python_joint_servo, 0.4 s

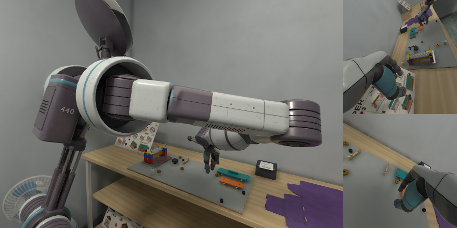R joints 101 56 -108 123 -147 64 -94, 626 -191 100, 0 1 -100, 100 -2 0, 15, tips 22 33 153, 23 83 155, 9 54 92. L joints 69 89 -53 104 113 -57 -43, 583 516 265, 0 0 -100, -65 76 0, 40, tips 22 -28 153, 30 -88 155, 6 -88 154. Torso joints 510. Camera -242 -659 550, 73 67 -14, 68 -73 4
right.servo_j([1.756, 0.985, -1.883, 2.144, -2.562, 1.119, -1.638])
right.gripper.move(0.015)
right.move_thumb(0.022, 0.033, 0.153)
right.move_index(0.023, 0.083, 0.155)
right.move_middle(0.009, 0.054, 0.092)
left.servo_j([1.196, 1.558, -0.931, 1.808, 1.971, -1.002, -0.757])
left.gripper.move(0.040)
left.move_thumb(0.022, -0.028, 0.153)
left.move_index(0.030, -0.088, 0.155)
left.move_middle(0.006, -0.088, 0.154)
torso.move(0.510)

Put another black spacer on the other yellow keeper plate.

right.servo_j([1.759, 1.126, -1.907, 2.051, -2.531, 0.962, -1.750])
right.move_thumb(0.022, 0.034, 0.153)
right.move_index(0.023, 0.082, 0.155)
right.move_middle(0.009, 0.055, 0.092)
left.servo_j([1.194, 1.556, -0.933, 1.806, 1.967, -1.002, -0.756])
torso.move(0.512)
